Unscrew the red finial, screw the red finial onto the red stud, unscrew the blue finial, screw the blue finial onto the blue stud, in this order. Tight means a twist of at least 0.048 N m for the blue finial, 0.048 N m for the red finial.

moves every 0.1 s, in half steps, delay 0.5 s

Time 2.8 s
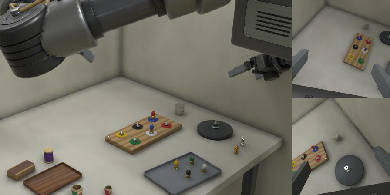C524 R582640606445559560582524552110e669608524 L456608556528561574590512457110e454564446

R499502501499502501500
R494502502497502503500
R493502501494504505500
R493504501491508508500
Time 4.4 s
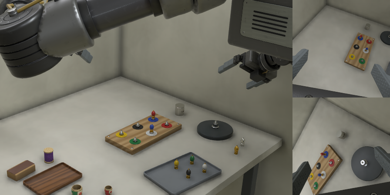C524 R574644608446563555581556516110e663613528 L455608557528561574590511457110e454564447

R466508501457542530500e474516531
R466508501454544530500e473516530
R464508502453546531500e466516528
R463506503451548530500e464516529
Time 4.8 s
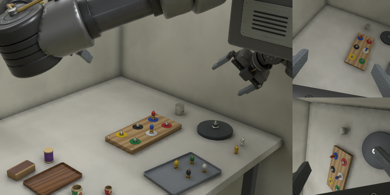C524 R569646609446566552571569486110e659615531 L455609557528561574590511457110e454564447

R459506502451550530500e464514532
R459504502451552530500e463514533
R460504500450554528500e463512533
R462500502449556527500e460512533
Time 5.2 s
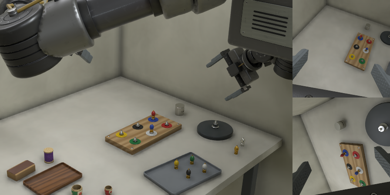C524 R561648609447571547541570441110e652620537 L455609557528561574590511457110e454564447

R462498502449558527500e458510534
R462498502450558525500e458508534
R459496502452560524500e458506534
R459494502450560523500e457504536
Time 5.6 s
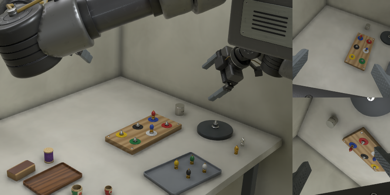C524 R554649610447574542506553415110e646622542 L455609557528561574590511457110e454564447

R462492502452562521500e457504533
R464492502453562520500e458504531
R465490499453562520500e457502530
R466490501456562517500e460500530
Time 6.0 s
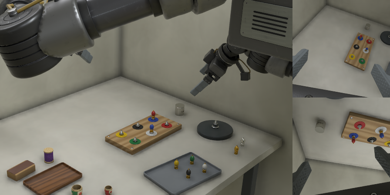C524 R545649610450579536458513410110e636624550 L455608557528561574590511457110e454564447

R467488502456562517500e457498530
R467486502459562515500e457496527
R470486502460560512500e461496529
R472484501462560512500
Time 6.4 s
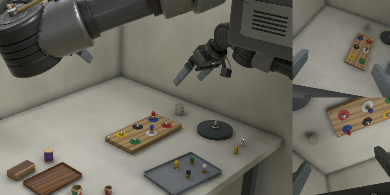C524 R538648610452582531428483433110e629625556 L455609557528561574590511457110e454564447

R474486501464560511500
R474482501467558511500e460492522
R476482503468556509500
R479484503470554508500
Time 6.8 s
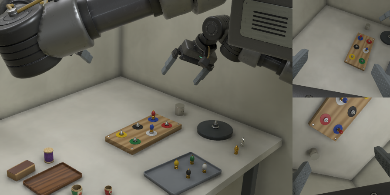C524 R531645611455585527411460478110e621624562 L455608557528561574590511457110e454564447

R480484502473552508500e468490521
R481484503476548506500e471492518
R483484502477546504500e473492518
R486484502480544504500e475490520
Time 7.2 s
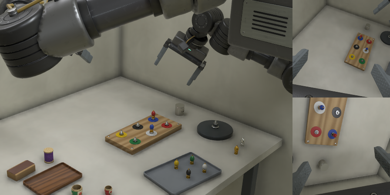C524 R525642611459589523417454531110e612623570 L455608557528561574590511457110e454564447

R487484501481540506500
R489486502483536505500
R489488502484534503500
R491490502487530501500e484492515
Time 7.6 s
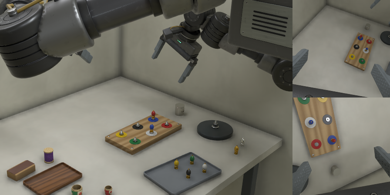C524 R521639612463591520436459565110e606621574 L455609557528561574590511457110e454564447

R494490502490526501500e487494509
R494490500491522502500
R496492501493518501500
R496494501494514502500
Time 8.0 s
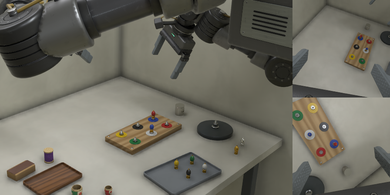C524 R519636612465592519455466583110e603619576 L455608557528561574590511457110e454564447

R497496503496510501500
hold
R500498500500502500500
hold
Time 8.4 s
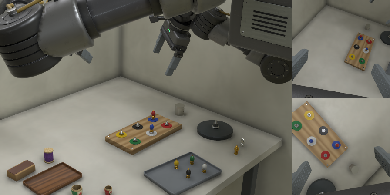C524 R518634613468593518472473592110e600618580 L455609557528561574590511457110e454564447

hold
hold
R500504500 L500502500
R500514500e499514496 L500514500e500514500
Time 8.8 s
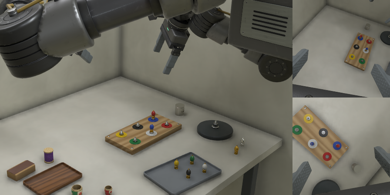C524 R517634613468593518477474594110e599617580 L455609557528561574590511457110e454564447

R500530500e497532497 L500530500e500530500
R500546500e499546499 L500546500e500546500
R500554500e502548496 L500554500e501550501
R500554500e502546496 L500554500e503550500
R501550499e500544497 L500550500e501546501
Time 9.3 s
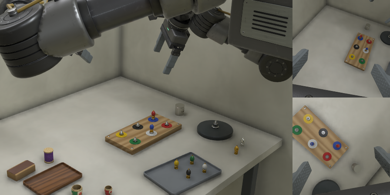C524 R517634613468593518477474594110e599618580 L455609557528561574590511457110e454565447

R501542499e500544500 L500542500e500544500
R500540500e499544501 L501540501e500542500
R500544500e499544501 L500542500e500544500
R500544500e499544501 L500544500e500544500
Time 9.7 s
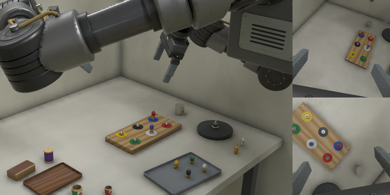C524 R517642613468593518477474594110e599625579 L455617557528561574590511457110e454572447

R500534500e497542505 L500536500e499540499
R501518501e495530507 L500518500e497526500
hold
hold
